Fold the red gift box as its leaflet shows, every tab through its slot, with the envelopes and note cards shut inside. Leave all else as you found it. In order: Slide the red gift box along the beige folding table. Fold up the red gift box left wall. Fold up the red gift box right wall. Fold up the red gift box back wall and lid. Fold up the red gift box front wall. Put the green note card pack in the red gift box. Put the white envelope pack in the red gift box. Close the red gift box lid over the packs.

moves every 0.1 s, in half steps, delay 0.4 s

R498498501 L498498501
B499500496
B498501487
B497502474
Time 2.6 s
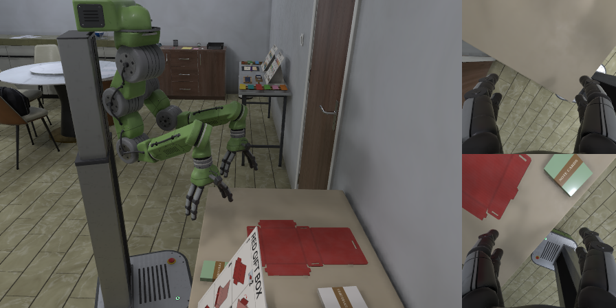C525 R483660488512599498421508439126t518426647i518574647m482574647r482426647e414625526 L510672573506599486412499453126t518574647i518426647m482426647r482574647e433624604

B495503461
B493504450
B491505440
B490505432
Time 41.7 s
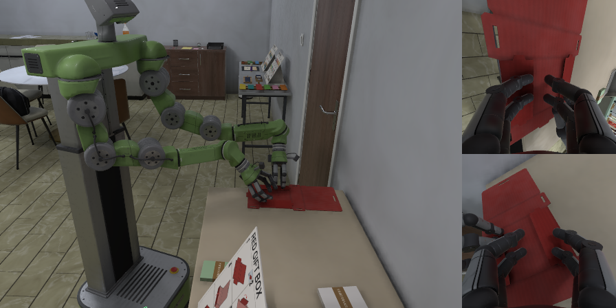C525 R541686550570570486459523412044t518470647i518530646m482530647r482470647e428633531 L554689571498582442495442418017t518516647i518483647m482483647r482516646e479636606

R499444467498496499500t500483500i500518500m500519498r500482500e497478486 L508488562475492498500i500505498m500496498
R504426501494492501500t500484500i500518500m500516499r500482500 L528502549482482494500i500513499m500519500
R513448530489482505500t500486500i500515500m500513500r500484500 L545510535489474490500i500512499m500525501
R519488545486474510500t500491500m500508500 L556512522495468489500m500519500
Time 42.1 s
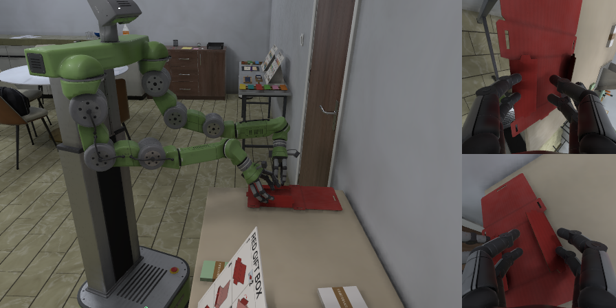C525 R543682545569571486457524413065t518459647i518540647m482541648r482460647e427632528 L555685578496575434496433426052t518527647i518459649m482452649r482526646e480634611

R520506551484472510500r500496499 L563510516497466488500i500503500
R518508549485472508500 L563508516497466488500
R516514550485470508500 L561510516497466488500
R515520548485472508500e536498522 L561508514497464488500e502502500
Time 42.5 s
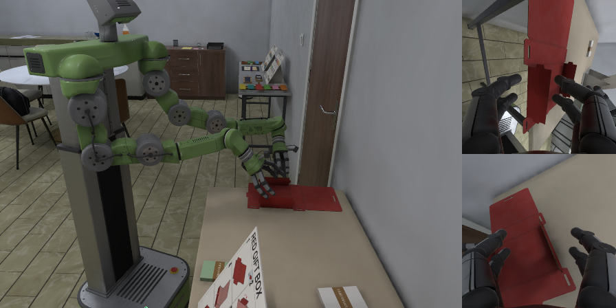C525 R544670544569571488464520409109t518438647i518563647m482564647r482437647e428627527 L561684588507564424501423436051t518532647i518465647m482458647r482532646e482633619

R512536532489480505500 L553514508496464491500
R504550518495488503500 L543518500495466497500
R499552506 L524526488492470508500
R498544500e507506503 L507528478489474513500e492522483
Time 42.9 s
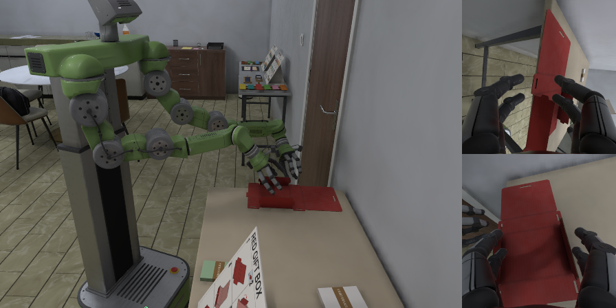C525 R549673555566575494483506402117t518433647i518566647m482567647r482433647e435623532 L576686592529561426510421439048t518532647i518468647m482468646r482532646e483634620

R496538499e504514501 L498518482492482510500e491518490
R496530499 L496506493
R498516500
hold
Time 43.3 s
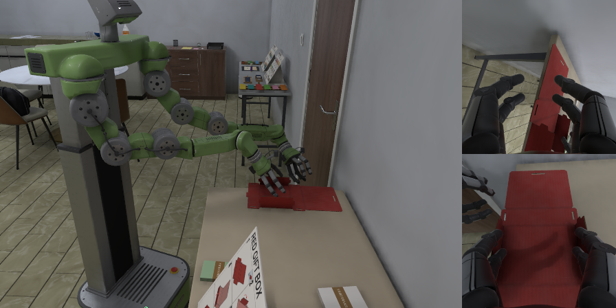C525 R551683560564577496493500400117t518433647i518566647m482567647r482433647e439625535 L586690592546557432524418447048t518532647i518468647m482468646r482532646e483635619

hold
hold
hold
hold
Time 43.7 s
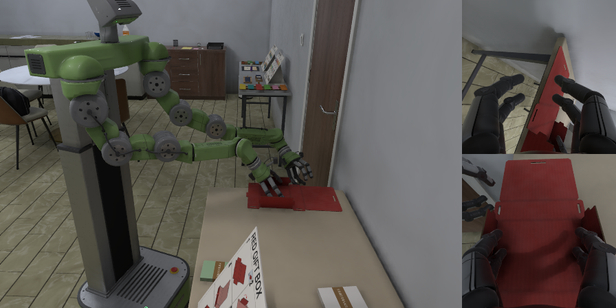C525 R551689560564577496493500400117t518433647i518566647m482567647r482433647e440627535 L586693590549557434532418452048t518532647i518468647m482468646r482532646e482638617

R495498497
R493498497
hold
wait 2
R496498499t500495500i500505500m500504500r500495500 L497498495
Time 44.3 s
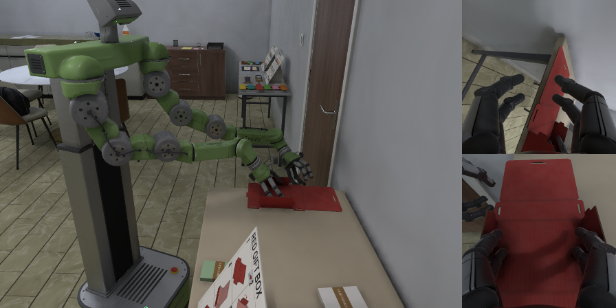C525 R551689560564577496493500400117t518433647i518566647m482567647r482433647e440627535 L586693590549557434531418452048t518532647i518468647m482468646r482532646e482638617

R494498499t500491498i500510498m500510498r500490498 L495496489
R493498497t500487496i500513496m500513496r500487496 L495496487
R493498497t500490496i500509496m500509496 L495498489
L498496490
L498496490
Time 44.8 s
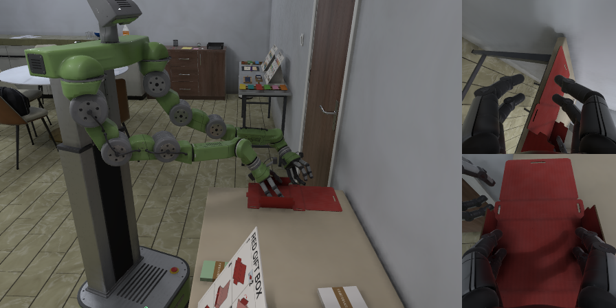C525 R551689560564577496493500400120t518432647i518568647m482568647r482432647e439628535 L586693590549557434531418452048t518532647i518468647m482468646r482532646e482638617

L496498491
Rt500501500 L495498489
Rt500501500 L495496489500502500500
L495496489
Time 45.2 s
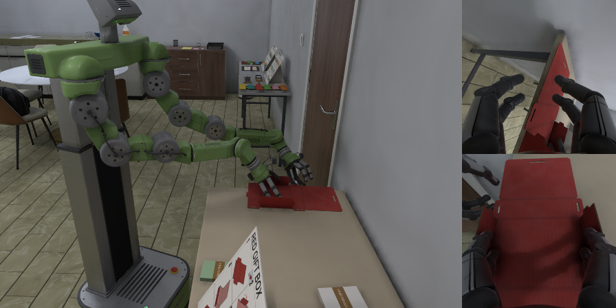C525 R550689560564577496493500400126t518419643i518580643m482580643r482420643e438628534 L586693587549557434531418452048t518532647i518468647m482468646r482532646e481639616

L495498489
L495498489
L495498489
R496500499 L495498489
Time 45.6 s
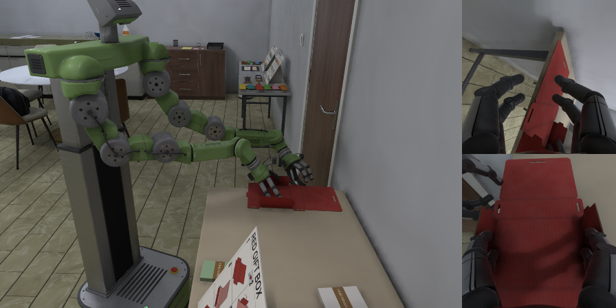C525 R550689560564577496493500400126t518419643i518581643m482581643r482419643e438628534 L585693585548557434531418452048t518532647i518468647m482468646r482532646e481639615

R496510499 L496498491
R498520500 L498496490
R498524500 L497498488
R495532497 L495498489
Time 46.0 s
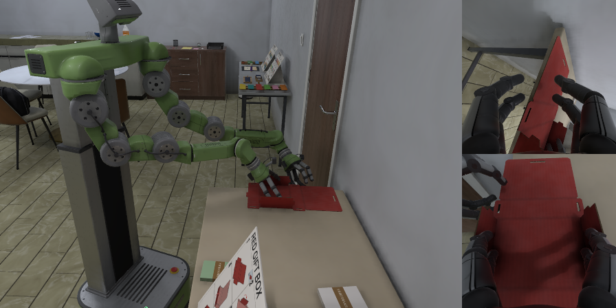C525 R550689560564577496493500400126t518419643i518581643m482581642r482419643e439628534 L585693583548557434531418452048t518532647i518468647m482468646r482532646e480639614

R495532495
R495532495m500496502
hold
Rm500495503
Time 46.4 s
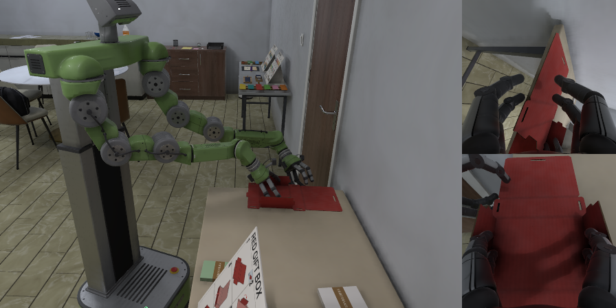C525 R550691560565576496493501400126t518419643i518581643m482583641r482418642e439628535 L585693581548557434531418452048t518532647i518468647m482468646r482532646e480640613

hold
Rm500494503
Rm500493504 L502502500
L504502499
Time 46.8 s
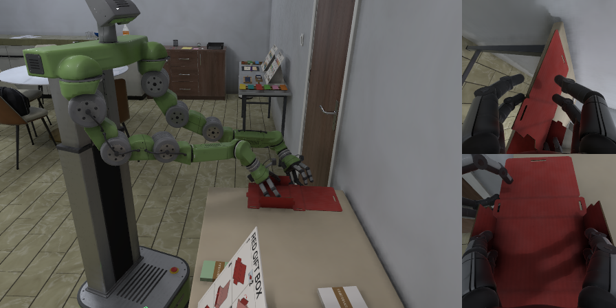C525 R550691561565576496493501400126t518419642i518581643m482584641r482419642e440628535 L584693580548557434531418452048t518532647i518468647m482468646r482532646e480640612

Rm500492504
Rm500492504
Rm500491504
Rr500501501
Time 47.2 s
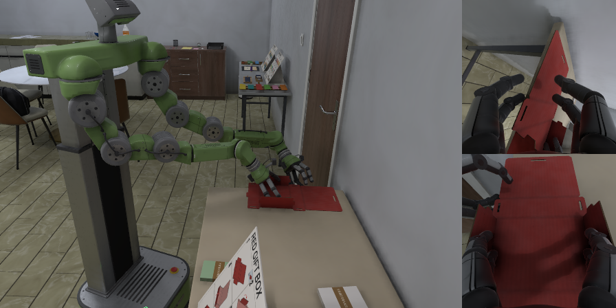C525 R550691561564576496493501400126t518419642i518581643m482584641r482418642e440628535 L584693580548557434531418452048t518532647i518468647m482468646r482532646e480640613

Rm500491504 L501492498503504495500
Rm500490505 L503476495509514488500
L501470494512520483500
Rm500489505r500502501 L498472492514522480500
L494478491514524480500
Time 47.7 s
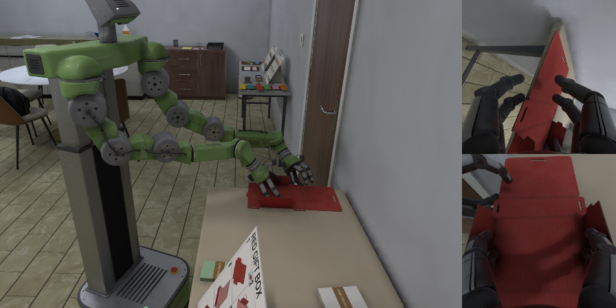C525 R550691561564576496493500400126t518419642i518581643m482583641r482418642e440628535 L585693580548557433531418452048t518532647i518468647m482468646r482532646e480639613

L492478492513524478500
Rm500488505 L490478494513522478500m500503500
L486478495513522478500m500504500
R493534496500500500500r500503501 L486478495513524478500m500505500
